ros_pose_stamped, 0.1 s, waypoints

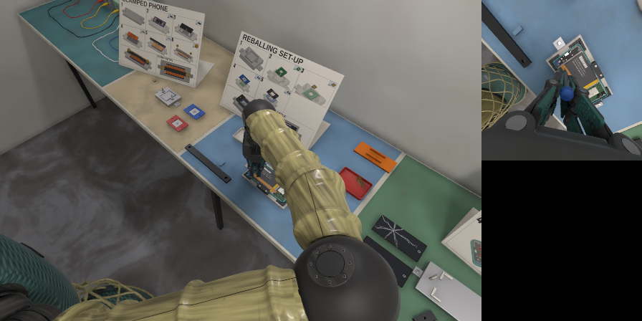R 700 -361 99, 0 0 -100, 34 -94 0, 8. Base. Camera 218 -550 856, 52 26 -81, 44 -90 -1
pose: {position: {x: 0.7001, y: -0.3607, z: 0.0990}, orientation: {x: 0.985, y: 0.173, z: 0.001, w: 0.000}}
gripper: {position: 0.0083}
base: {forward: 0.0000, left: 0.0000, turn_left: 0.000}

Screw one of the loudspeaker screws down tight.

pose: {position: {x: 0.7126, y: -0.3545, z: 0.0990}, orientation: {x: 0.985, y: 0.172, z: 0.001, w: 0.000}}
gripper: {position: 0.0077}
